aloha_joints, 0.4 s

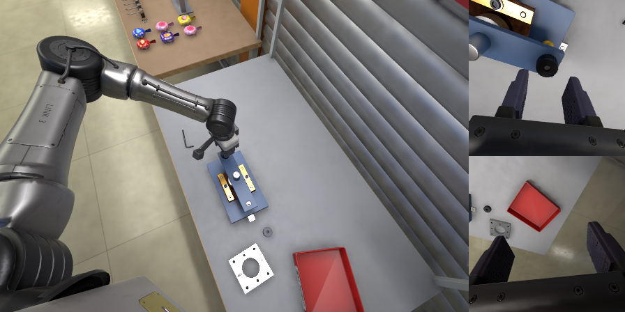R joints 99 73 -88 122 98 -97 49, 411 -358 426, 0 0 -100, 0 -100 0, 94. L joints 82 47 -112 109 75 -66 -136, 456 232 169, 0 0 -100, 38 93 0, 45. Torso joints 453. Base. Head 33 66. Camera 210 32 799, 34 22 -91, 54 -84 0
[1.429, 0.826, -1.949, 1.908, 1.304, -1.153, -2.369, 0.48, 1.726, 1.271, -1.540, 2.126, 1.705, -1.700, 0.864, 1.00, 0.453, 0.000, 0.000, 0.000, 0.575, 1.151]

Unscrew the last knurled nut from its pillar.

[1.395, 0.801, -1.979, 1.862, 1.275, -1.103, -2.369, 0.48, 1.728, 1.271, -1.539, 2.125, 1.706, -1.702, 0.864, 1.00, 0.452, 0.000, 0.000, 0.000, 0.573, 1.151]
